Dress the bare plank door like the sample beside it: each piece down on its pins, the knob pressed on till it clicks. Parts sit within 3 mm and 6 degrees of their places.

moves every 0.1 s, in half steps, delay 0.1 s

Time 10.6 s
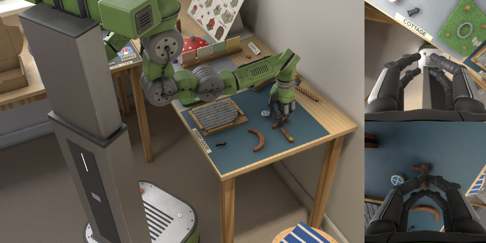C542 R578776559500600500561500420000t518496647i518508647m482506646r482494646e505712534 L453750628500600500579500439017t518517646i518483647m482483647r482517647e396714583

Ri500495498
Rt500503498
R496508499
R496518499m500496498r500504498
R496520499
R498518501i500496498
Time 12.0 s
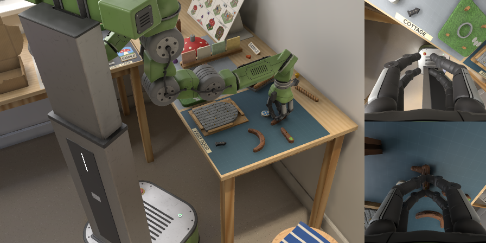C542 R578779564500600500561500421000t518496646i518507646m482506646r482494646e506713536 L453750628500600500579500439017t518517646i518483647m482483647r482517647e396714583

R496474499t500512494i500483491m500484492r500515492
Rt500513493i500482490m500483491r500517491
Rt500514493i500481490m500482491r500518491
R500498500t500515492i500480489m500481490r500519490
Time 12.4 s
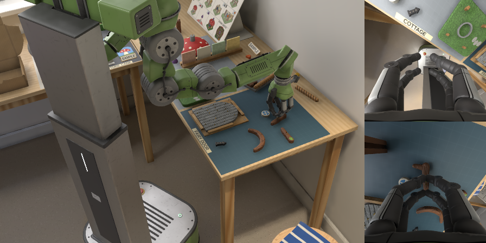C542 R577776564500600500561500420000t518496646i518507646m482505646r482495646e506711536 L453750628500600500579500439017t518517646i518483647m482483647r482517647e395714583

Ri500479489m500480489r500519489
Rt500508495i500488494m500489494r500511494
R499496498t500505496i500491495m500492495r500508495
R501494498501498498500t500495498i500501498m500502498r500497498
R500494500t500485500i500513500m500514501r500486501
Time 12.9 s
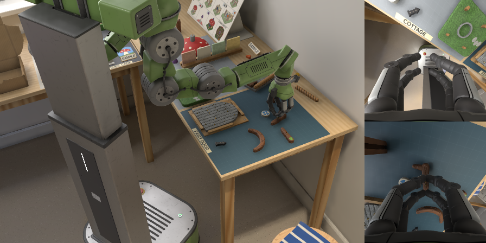C542 R577776564500600500561500420000t518496646i518507646m482506645r482494645e506711536 L453750628500600500579500439017t518517646i518483647m482483647r482517647e396714583

R500496500500498500500t500482501i500517502m500517502r500483502
Ri500515502
Rt500494501i500507501r500493501
Rt500499500m500502500
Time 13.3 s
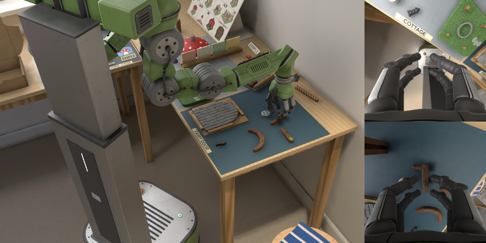C542 R578775564500600500562500421028t518478646i518522647m482521647r482479647e506711536 L453750628500600500579500439017t518517646i518483647m482483647r482517647e396714583

R496514499
R496540499t500501500
R498548499i500499500
R498534499r500501500
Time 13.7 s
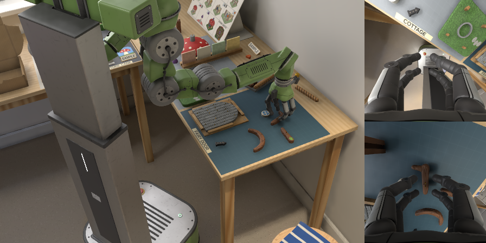C542 R578779564500600500562500421029t518478646i518522647m482522647r482478647e506713536 L453750628500600500579500439017t518517646i518483647m482483647r482517647e396714583

R498514499t500501500m500499500
Ri500499500
hold
hold
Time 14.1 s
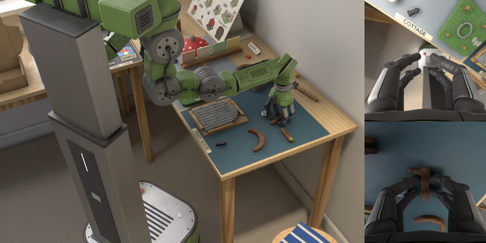C542 R578784564500600500562500421027t518479646i518521647m482521647r482479647e506714536 L453750628500600500579500439017t518517646i518483647m482483647r482517647e396714583

hold
Rt500505500i500495500m500495500r500505500
hold
Rt500505500i500495500m500495500r500505500
Rt500505500i500494500m500495500r500505500
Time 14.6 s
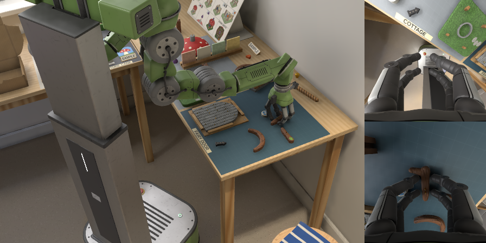C542 R578784564500600500562500421018t518483646i518517647m482517647r482483647e506714536 L453750628500600500579500439017t518517646i518483647m482483647r482517647e396714583

Rt500505500i500494500m500495500r500505500
Rt500501499i500497498m500498499r500502499
R498500499t500504497i500492496m500493497r500507497
Rt500508496i500487494m500489495r500511495
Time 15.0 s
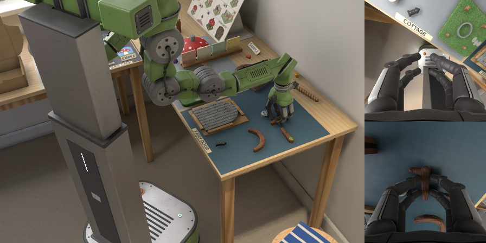C542 R578784564500600500562500421016t518485647i518516648m482515647r482485647e506714536 L453750628500600500579500439017t518517646i518483647m482483647r482517647e396714583

R500492500t500510496i500487495m500488495r500512495
R498480499t500509497
R494470509500484500500
R483464526500458500500
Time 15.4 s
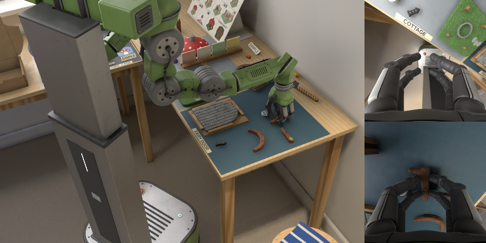C542 R578782564500600500563500422014t518485646i518515646m482514646r482486646e506713536 L453750628500600500579500439017t518517646i518483647m482483647r482517647e396714583

R472464542500434500500e488500513
R462472550500418500500e484506514
R455478552500410500500e480510513 Le500498500
R448484548500408500500
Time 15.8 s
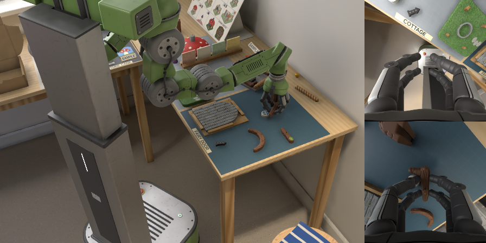C542 R573776572500600500590500456014t518485646i518515646m482514646r482486646e503713538 L453750628500600500579500439017t518517646i518483647m482483647r482517647e396714584

R441488543499408502500
R435490537499408502500
R430490531500408500500
R423492525500406500500
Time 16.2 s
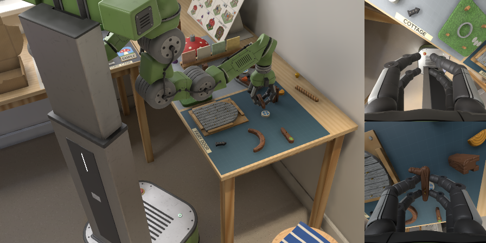C542 R559773583501600500595499532014t518485646i518515646m482514646r482486646e494716538 L453750628500600500579500439017t518517646i518483647m482483647r482517647e395713583

R416494521499408502500
R409496517499408502500
R404498512499408502500
R397500508499408502500
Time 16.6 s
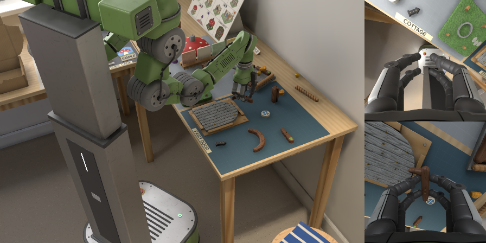C542 R540771587501600500552499586014t518485646i518515646m482514646r482486646e483719533 L453750628500600500579500439017t518517646i518483647m482483647r482517647e395713583

R390504502499408502500
R385508497499408502500
R394516493499418504500
R415522492499438504500
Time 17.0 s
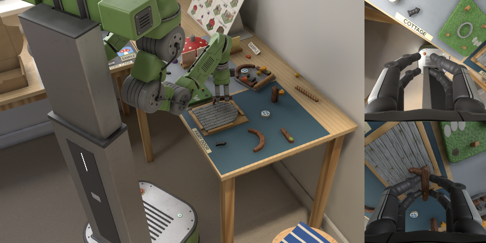C542 R519772588501600500494500600014t518485646i518515646m482514646r482486646e475721525 L453750628500600500579500439017t518517646i518483647m482483647r482517647e396713583

R446520494499462502500
R476512496499484502500
hold
hold
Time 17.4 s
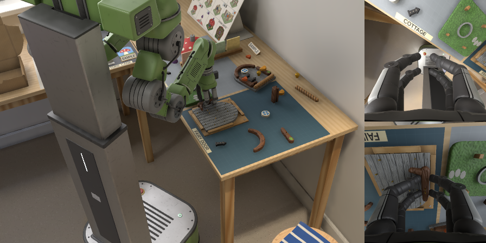C542 R507776587500600500462500593014t518485646i518515646m482514646r482486646e471723519 L453750628500600500579500439017t518517646i518483647m482483647r482517647e396713584

hold
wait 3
R500500500
hold
hold
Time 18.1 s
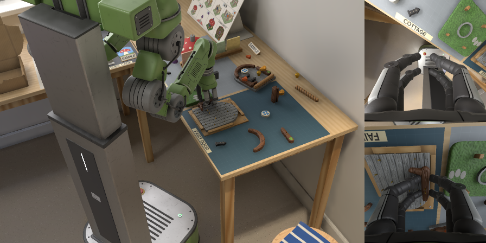C542 R507776587500600500463500593014t518485646i518515646m482514646r482486646e471723520 L453750628500600500579500439017t518517646i518483647m482483647r482517647e396713584

hold
R499500498
R499504498
R499508498
R498510499
R498512499
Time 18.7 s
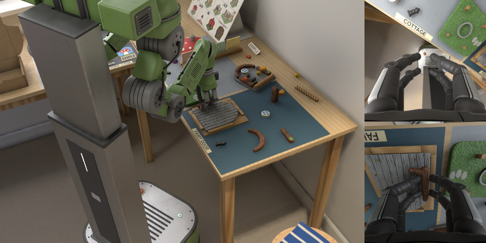C542 R507777587500600500463500593014t518485646i518515646m482514646r482486646e471723519 L453750628500600500579500439017t518517646i518483647m482483647r482517647e396713584

R498510499
R499508498
R499506498
hold
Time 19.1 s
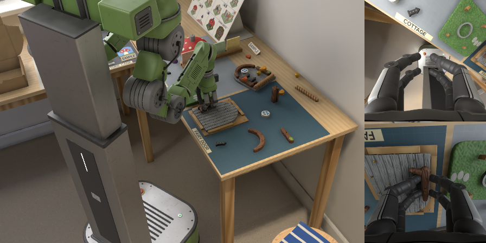C542 R507780587500600500463500593014t518485646i518515646m482514646r482486646e471724519 L453750628500600500579500439017t518517646i518483647m482483647r482517647e396713584

hold
R500498500t500506497i500491497m500492497r500508497 L507508512498474501500
R500496500t500502499i500497499m500498499r500502499 L514516526495448503500
R500496500t500499500i500501500m500501500r500499500 L518524536493432502500
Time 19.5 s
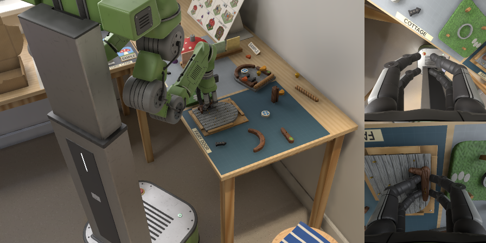C542 R507780587500600500463500593014t518485646i518515646m482514646r482486646e471724519 L454752630499600499586500450017t518517646i518483647m482483647r482517647e399715586

Rt500499500i500501500m500501500r500499500 L521530539493424502500e531510531
Rt500498500i500502500m500502500r500498500e499514498 L520534540493420502500e525502529
Rt500498500i500502500m500502500r500498500 L518536540492418500500e522506528
R499498498t500495500i500505500m500506500r500494500 L518538540493418496500
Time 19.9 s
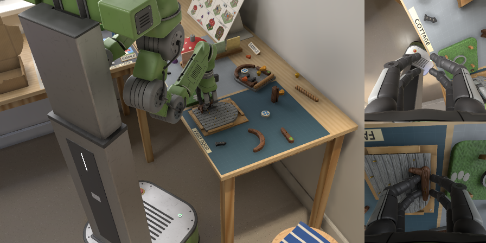C542 R507779587500600500463500593018t518483646i518517646m482516646r482484646e471725519 L458758638500600492600501504017t518517646i518483647m482483647r482517647e405716593

R498494499t500495500i500505500r500494500 L520538540493420496500
R498484499m500505500 L520536540495420495500
R503472497 L518538540495418495500
R529458493500506500500i500501500 L517540538496418493500e502532515
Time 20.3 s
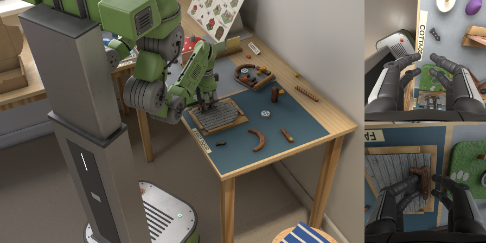C542 R507778587500600500463500593028t518478646i518522646m482521646r482479646e471724519 L462766646507599488584500554017t518517646i518483647m482483647r482517647e408723598

R559450489500514500500i500501500e514490526 L518540536496422493500e499510504
R589452484500522500500 L515536531498434493500
R607460476500526500500r500499500 L511530521500450494500
R614466468500530500500 L508516510501472496500
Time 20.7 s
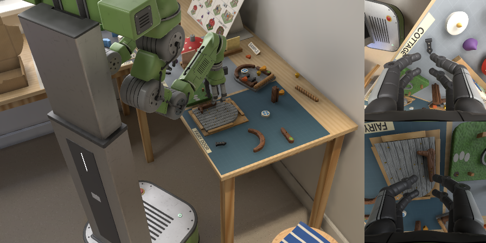C542 R522767584499600500474499597029t518478646i518523647m482523646r482478646e476721526 L467775655518598492538501593017t518517646i518483647m482483647r482517647e409728601

R616468460499534498500 L501504502
R613470449499538498500
R606472437499540498500
R594474423501544498500
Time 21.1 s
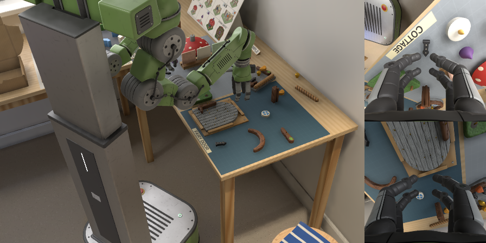C542 R546761575499600500500500600029t518478646i518523647m482523646r482477646e487716532 L468777656520598494530500595017t518517646i518483647m482483647r482517647e408729600

R579476411501546498500e537490493
R558478395499548498500e523494483
R537480384499548498500
R511482379499548498500
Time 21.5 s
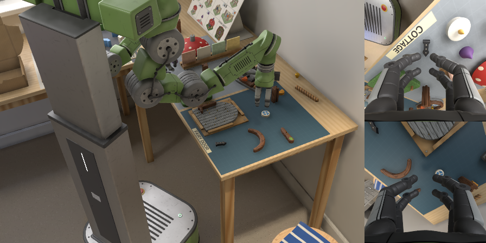C542 R561757558499600501530499596029t518478646i518523647m482523646r482477646e492714530 L468777656520598494531500595017t518517646i518483647m482483647r482517647e408729600

R491488378498546499500
R472492377498542499500
R459494380498538499500
R447498385498534499500
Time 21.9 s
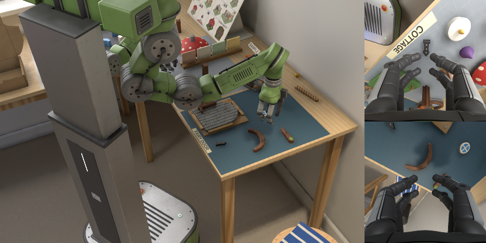C542 R560754528500600501562499578029t518478646i518523647m482523646r482477646e484712522 L468777656520598494531500595017t518517646i518483647m482483647r482517647e408729600

R443504392498530501500
R449510412498524501500
R460514438498518501500
R478512467
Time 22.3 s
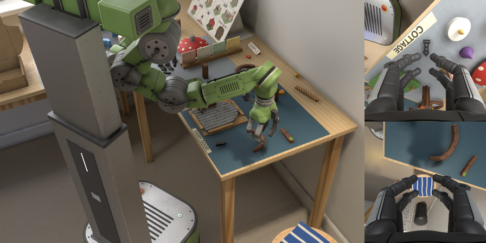C542 R550754509501600501576499565029t518478646i518523647m482523646r482477646e477713521 L468777656520598494531500595017t518517646i518483647m482483647r482517647e408729600

hold
hold
R498500499500500500500
L498502499
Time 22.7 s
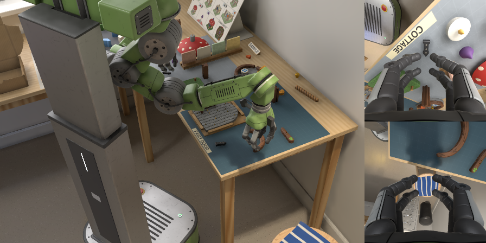C542 R548756505500600500578500562029t518478646i518523647m482523646r482477646e475713522 L468777656519598494531500595017t518517646i518483647m482483647r482517647e408729600

L498518499500502500500
L498532501
L498530501
L498520499
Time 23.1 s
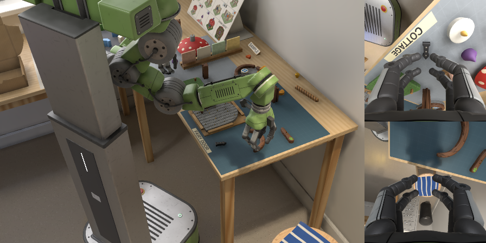C542 R547756505500600500579500562029t518478646i518523647m482523646r482477646e475714522 L468781656519598494532500595017t518517646i518483647m482483647r482517647e408730600

L499510498
hold
hold
hold
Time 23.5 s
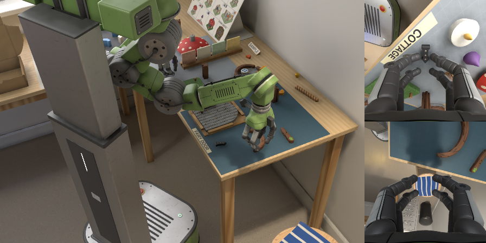C542 R547756505500600500579500562029t518478646i518523647m482523646r482477646e475714522 L468783657519598494531500595017t518517646i518484646m482483647r482517647e408730600

Lt500496500i500504500m500505500r500495500
R498498499
Lt500495500m500505500r500495500
Lt500496500i500504500m500504500r500496500
Lt500499500i500502500m500503499r500497499
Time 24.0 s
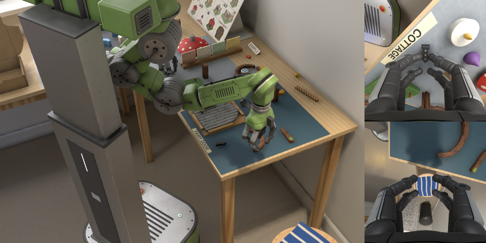C542 R547756505500600500579500562029t518478646i518523647m482523646r482477646e475713522 L468783657519598494531500595010t518513646i518487646m482488647r482512647e408730600

Lt500495498i500507497m500508497r500492497
L497496497i500508497
L497482497t500495498m500506498r500494498
L505462487501504498500t500496499i500505499m500503499r500497499
L518446463500512500500t500497499i500503499m500501499r500499499
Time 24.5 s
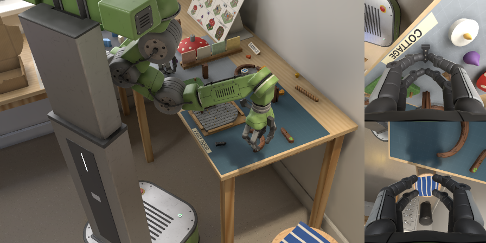C542 R548756505500600500579500562029t518478646i518523647m482523646r482477646e475713522 L468780656519598494532500595006t518511646i518489646m482493645r482507645e408730600

L531442436500520500500m500501500r500499500
L544452410498526499500
L552464396498530499500
L556474389500534500500i500505498m500503499r500497499
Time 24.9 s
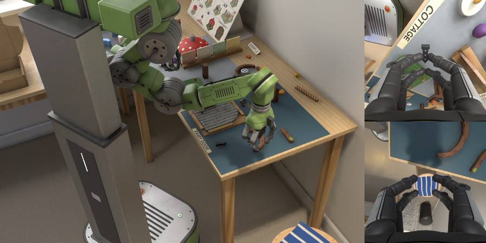C542 R547756505500600500579500562029t518478646i518523647m482523646r482477646e475713522 L474771644519598491544500590007t518511646i518488646m482493645r482507645e409728597

L559480387498534499500t500496498i500506498m500504498r500496498
L557486387498534499500t500495498i500507498
L557490387498534499500m500504498r500496498
L557494387498534499500
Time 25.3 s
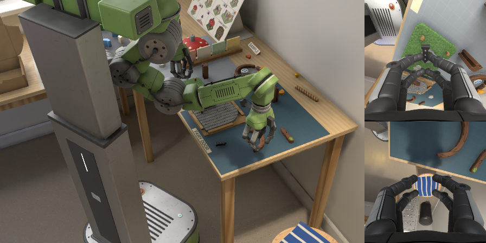C542 R548756505500600500579500562029t518478646i518523647m482523646r482477646e475713522 L488766616515598487567500574006t518511646i518488646m482494645r482506645e413726591

L557500387498534499500
L557506387498534499500i500507497
L558512389498534499500
L556520389499534498500
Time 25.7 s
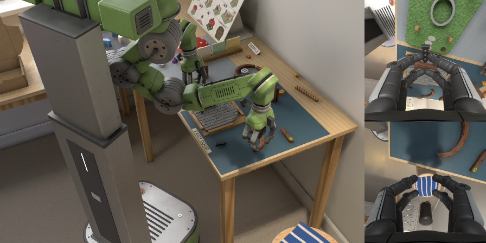C542 R548756505500600500579500562029t518478646i518523647m482523646r482477646e475713522 L499766595511598484582500558006t518511646i518488646m482494645r482506645e419725588

L548530405499528498500
L532540432499518498500
L518536463499510498500
L505518487
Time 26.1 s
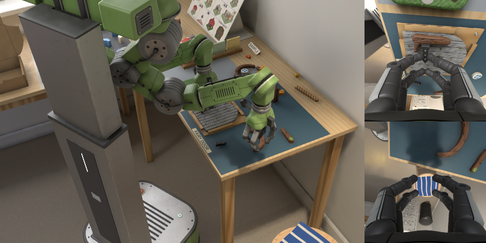C542 R548756505500600500579500562029t518478646i518523647m482523646r482477646e475713522 L509772575508598482592500540006t518511646i518489646m482494645r482506645e428725584

L499504498
Lt500497499i500505498m500502499r500498499
hold
hold
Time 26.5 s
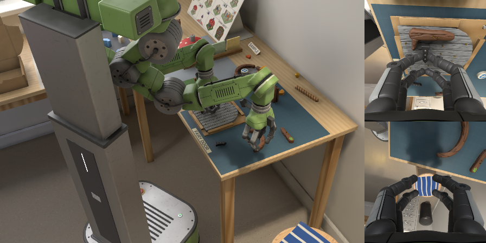C542 R547756505500600500579500562029t518478646i518523647m482523646r482477646e475713522 L510775573508598481592500538006t518511646i518489646m482494645r482507645e429726583

hold
L498500501
hold
L498498501
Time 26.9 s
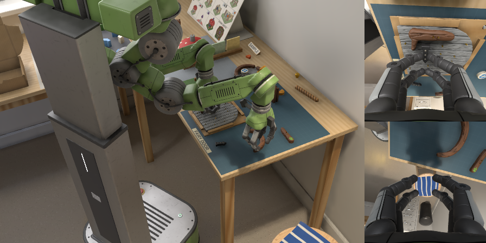C542 R548756505500600500579500562029t518478646i518523647m482523646r482477646e475713522 L510775573508598481592500538007t518511646i518489646m482493645r482507645e429726583

hold
hold
L498500499
L498504499500502500500
L498508499500504500500
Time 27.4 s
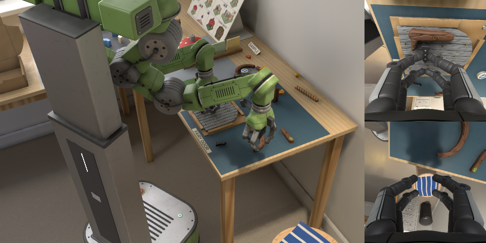C542 R548756505500600500579500562029t518478646i518523647m482523646r482477646e475713522 L510775573508598481592500538007t518511646i518489646m482493645r482507645e429726583

L500510500
L498510499
L498510499
L498510499
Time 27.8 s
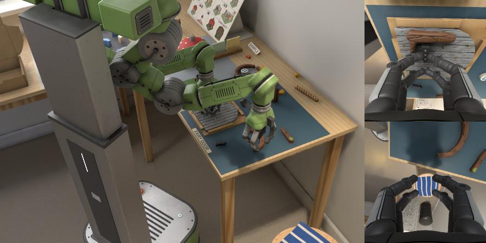C542 R548756505500600500579500562029t518478646i518523647m482523646r482477646e475713522 L510778573507598481593500537007t518511646i518489646m482493645r482507645e429727583

L498506499
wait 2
L498500499t500498500i500503499m500501500r500499500
L496496499t500499500i500501500
Lt500501500i500499500m500499500r500501500
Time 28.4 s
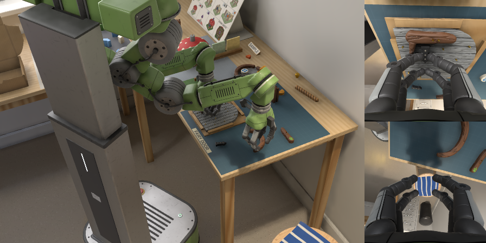C542 R548756505500600500579500562029t518478646i518523647m482523646r482477646e475713522 L510778573508598481593500537007t518511647i518488646m482493645r482507645e429727583

L498496499t500501500i500499500m500499500r500501500
Lt500502500i500498500m500498500r500502500
Lt500503500i500497500m500497500r500503500
Lt500506500i500494500m500491500r500509500
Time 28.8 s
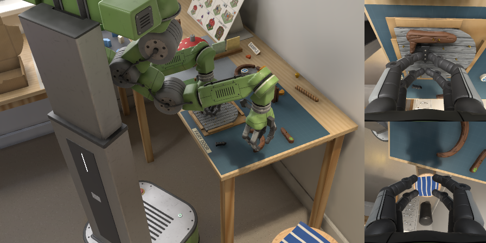C542 R548756505500600500579500562029t518478646i518523647m482523646r482477646e475713522 L510778573508598481593500537010t518513647i518487646m482492645r482508645e429727583

L498494499t500507500i500493500m500489501r500511501
L498484499
L495470505500496500500t500503500m500494501r500506501
L479454524503482503500
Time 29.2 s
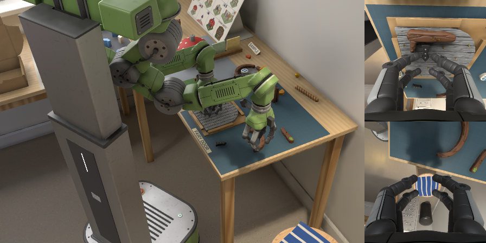C542 R548756505500600500579500562029t518478646i518523647m482523646r482477646e475713522 L510776573508598481593500537024t518520647i518480646m482482646r482518646e429726583

L464444544509466504500
L449434561513450507500m500499500r500501500
L442430572513440512500
L438430579513436514500
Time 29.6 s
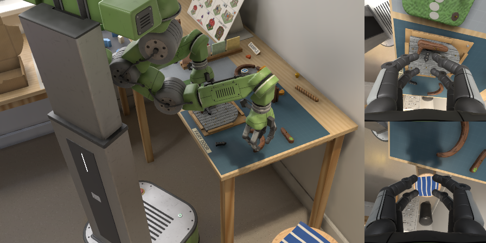C542 R548756505500600500579500562029t518478646i518523647m482523646r482477646e475713522 L502763584509599490578500562025t518521647i518479647m482480646r482520646e423723585

L438438579510436515500
L447462567509444513500
L462486552507458512500
L478498529504478507500
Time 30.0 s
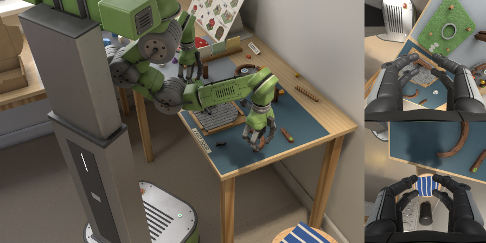C542 R547756505500600500579500562029t518478646i518523647m482523646r482477646e475713522 L490753600502600499545500589026t518521647i518479647m482479646r482521646e418717587

hold
hold
hold
hold
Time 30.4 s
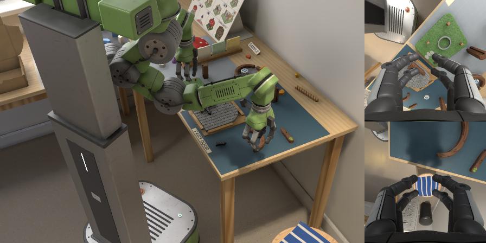C542 R548756505500600500579500562029t518478646i518523647m482523646r482477646e475713522 L489753602500600500540500592026t518521647i518479647m482479646r482521646e418717587

B501501496
B502503489
B503505481
B504506473
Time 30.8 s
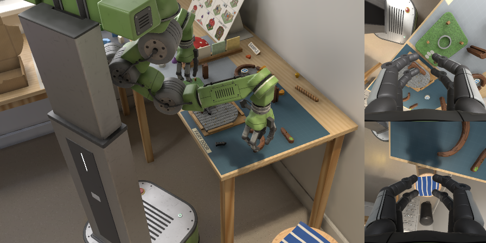C542 R547756503500600500580500560029t518478646i518523647m482523646r482477646e474713521 L490753601500600500542500591026t518521647i518479647m482479646r482521646e419717589

B506508465
B507510458
B508511451
B509512445
